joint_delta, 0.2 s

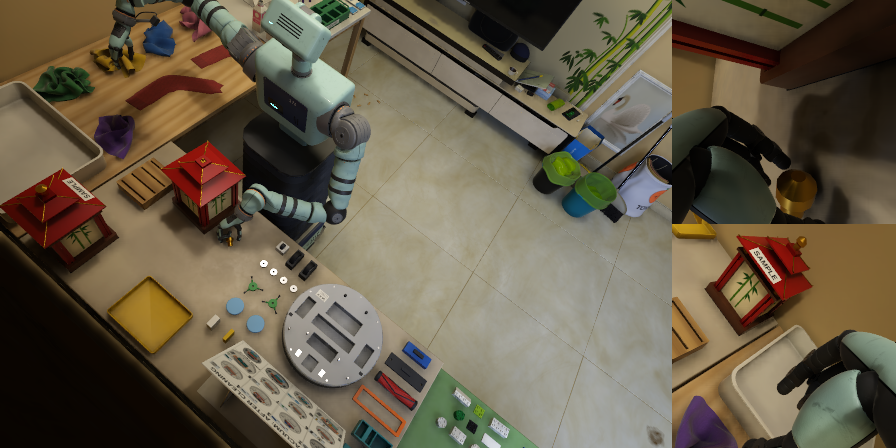R joints -36 87 67 116 126 -89 31, 358 -459 350, 0 0 -100, 98 20 0, 27, tips 13 12 104, 13 67 105, 5 37 62. L joints 25 23 -38 111 28 -90 31, 469 103 18, 25 33 -91, -78 63 1, 30, tips 13 -9 105, 13 -68 105, 5 -37 62. Torso joints 234. Base. Camera 930 572 1320, -51 -15 -85, -59 78 22

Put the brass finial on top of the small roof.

R500500500500500500500501t500500500i500500500m499500500 L500500500502501499500496t500495500i500505500m500500500 B500500500
